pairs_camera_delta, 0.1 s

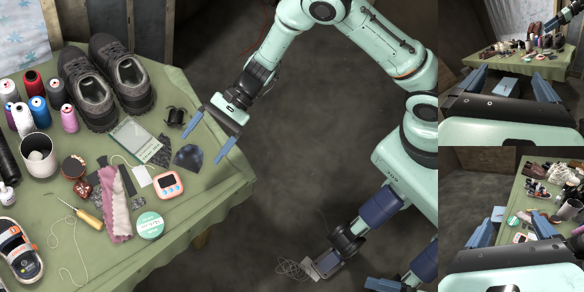R -40 2 1662, -61 79 4, -80 -61 -1, 82. L 321 331 1553, -97 -23 9, 21 -62 76, 94. Camera 1763, 8 -40 -91

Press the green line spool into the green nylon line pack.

R: position x=-35 y=+48 z=+21 rotation rx=+4.2 ry=+10.4 rz=+2.9 | L: position x=+0 y=+0 z=+0
